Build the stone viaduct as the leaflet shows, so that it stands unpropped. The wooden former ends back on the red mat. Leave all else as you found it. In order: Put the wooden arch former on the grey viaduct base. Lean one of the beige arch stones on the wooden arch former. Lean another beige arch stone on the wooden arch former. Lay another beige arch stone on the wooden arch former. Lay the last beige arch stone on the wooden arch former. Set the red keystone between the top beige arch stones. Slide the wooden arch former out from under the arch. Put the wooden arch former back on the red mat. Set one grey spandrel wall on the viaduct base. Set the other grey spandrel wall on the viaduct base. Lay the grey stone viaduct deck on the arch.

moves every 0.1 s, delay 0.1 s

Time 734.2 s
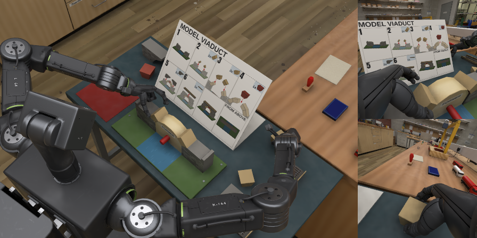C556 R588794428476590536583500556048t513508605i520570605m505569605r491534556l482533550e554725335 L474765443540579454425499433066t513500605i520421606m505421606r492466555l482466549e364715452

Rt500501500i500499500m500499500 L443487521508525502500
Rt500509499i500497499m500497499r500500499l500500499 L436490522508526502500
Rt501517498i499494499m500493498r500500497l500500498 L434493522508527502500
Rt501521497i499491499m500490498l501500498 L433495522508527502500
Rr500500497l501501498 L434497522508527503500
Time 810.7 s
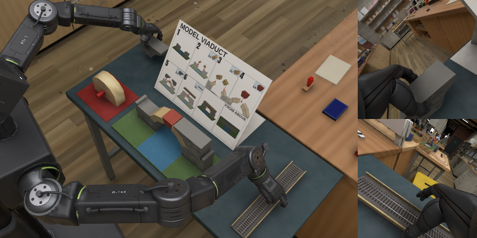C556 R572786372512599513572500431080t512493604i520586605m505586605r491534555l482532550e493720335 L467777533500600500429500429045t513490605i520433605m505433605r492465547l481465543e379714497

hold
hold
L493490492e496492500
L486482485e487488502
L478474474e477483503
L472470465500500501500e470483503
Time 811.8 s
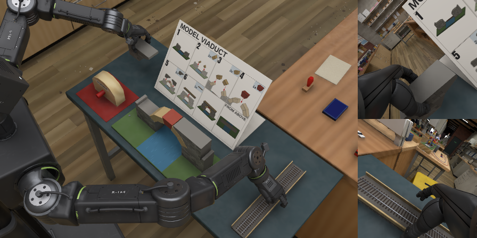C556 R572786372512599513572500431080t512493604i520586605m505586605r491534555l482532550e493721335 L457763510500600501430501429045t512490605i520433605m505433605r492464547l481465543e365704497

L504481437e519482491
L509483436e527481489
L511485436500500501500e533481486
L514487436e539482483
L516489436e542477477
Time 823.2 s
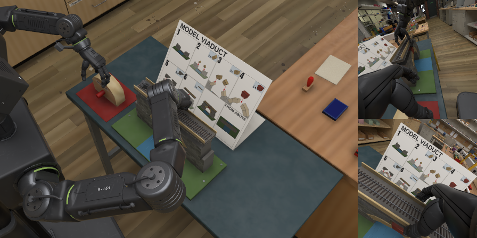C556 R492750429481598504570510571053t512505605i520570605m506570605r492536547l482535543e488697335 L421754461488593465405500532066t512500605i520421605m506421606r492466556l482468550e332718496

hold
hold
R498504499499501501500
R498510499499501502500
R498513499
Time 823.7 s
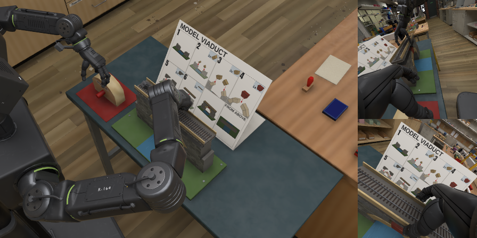C556 R492752429480598503570512571053t513505605i520570605m506570605r492536547l482535543e488698335 L421754461488593465405500532066t512500605i520421605m506421606r492466556l482468550e332718496

R499512499
R498507497
R496503496
R496500495501500499500
R496499495502500498500
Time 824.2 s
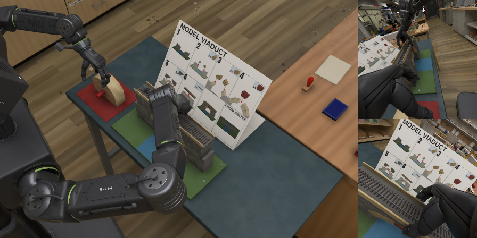C556 R492756429479598503570512571053t513505605i520570605m506570605r492536547l482535543e489700335 L421754461488593465405500532066t512500605i520421605m506421606r492466556l482468550e332718496

R497500496505500495500
R496501496508500492500
R497501497507500493500
R499500498
R500499499
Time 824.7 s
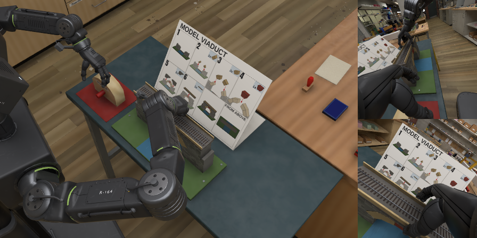C556 R491756428487599511570501571053t513505605i520570605m506570605r492536547l482535543e489700331 L421754461488593465405500532066t512500605i520421605m506421606r492466556l482468550e332718496

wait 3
R499499499t502518498i499491499m499490498
Rt500506500i500497500m500497500
Rt500499500i500501500m500501500
Rt500499500i500502500
Rt500499500i500502500m500502500
Rt500498500i500502500m500502500
R500500499t500495500i500507500m500507500r500499501l500499501
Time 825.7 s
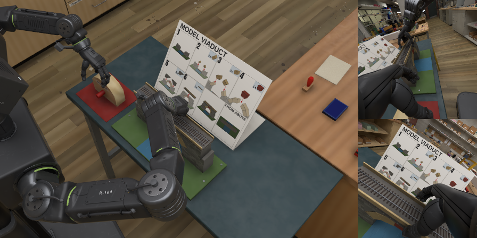C556 R491756428488599512570500571058t513502605i520573605m506573605r492536547l482535543e489700331 L421754461488593465405500532066t512500605i520421605m506421606r492466556l482468550e332718496

Rt500490499i500512500m500513500r500500503l501498502
Rr500499503l501497503
Rt500496500i500506500r500497504l500499504
Rr500498503l500500503
Rr500499503l500500502
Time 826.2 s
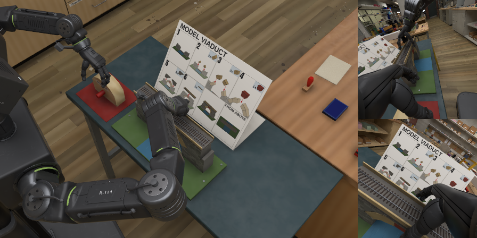C556 R491756428488599512570500571081t512492604i521586605m506585605r492533552l482533547e489701331 L421754461488593465405500532066t512500605i520421605m506421606r492466556l482468550e332718496

R499497499l501499502
R499488499r500500502l500500501
R500476497l500500501
R503467485m499500500r500500501l500500501e493487484
R506464471r500501501
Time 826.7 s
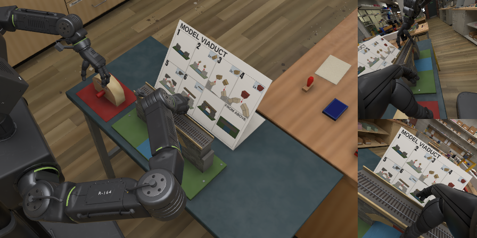C556 R492750427488599512570500571080t512493604i520586605m506586605r492533555l482532549e488698329 L421754461488593465405500532066t512500605i520421605m506421606r492466556l482468550e332718496

R510467457
R512472447
R514477442
R514481439
R514484439e482517448
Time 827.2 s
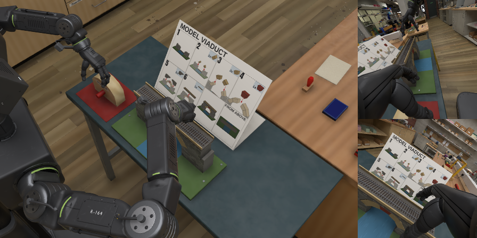C556 R497739409488598512570500571080t512493604i520586605m505586605r492534555l482532550e485698313 L421754461488593465405500532066t512500605i520421605m506421606r492466556l482468550e332718496

R513487442e480518451
R511494450
R509500460
R506502475
hold
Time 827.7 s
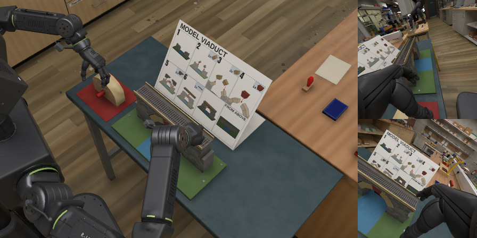C556 R502736387488598512570500571080t512493604i520586605m505586605r492534555l482532550e477708292 L421754461488593465405500532066t512500605i520421605m506421606r492466556l482468550e332718496

R500500495
hold
hold
hold
hold
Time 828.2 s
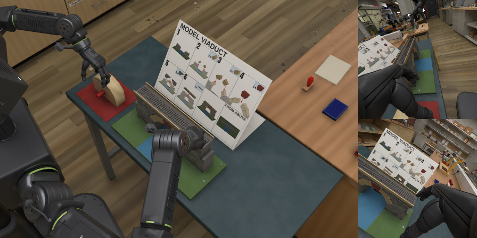C556 R503736386488599512570500571080t512493604i520586605m505586605r492534555l482532550e476708291 L421754461488593465405500532066t512500605i520421605m506421606r492466556l482468550e332718496

hold
hold
hold
hold
hold
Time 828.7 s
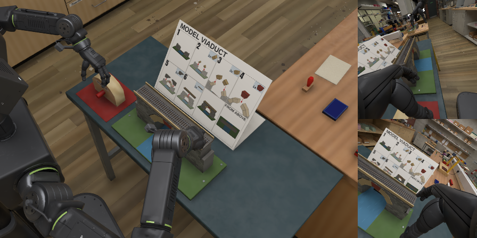C556 R503736386488599512570501571080t512493604i520586605m505586605r492534555l482532550e476708291 L421754461488593465405500532066t512500605i520421605m506421606r492466556l482468550e332718496

done
